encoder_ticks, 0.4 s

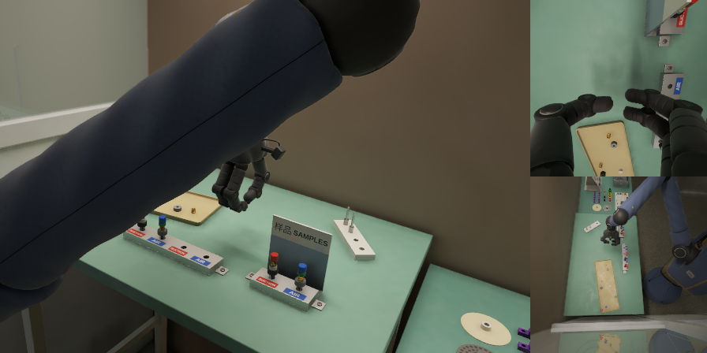R joints 20 132 -22 116 -73 36 -23, 414 -705 93, 1 1 -100, -62 78 0, 16, tips 0 -20 158, 15 19 160, -15 18 160. Torso joints 432. Base. Camera -394 -479 501, 88 -30 -37, -28 -95 9
2279,3549,1794,3370,1214,2457,1790,16,0,-20,158,15,19,160,-15,18,160,432,0,0,2048

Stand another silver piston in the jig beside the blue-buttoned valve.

2234,3574,1711,3255,1260,2472,1699,15,0,-19,158,15,19,160,-15,18,159,433,0,0,2048
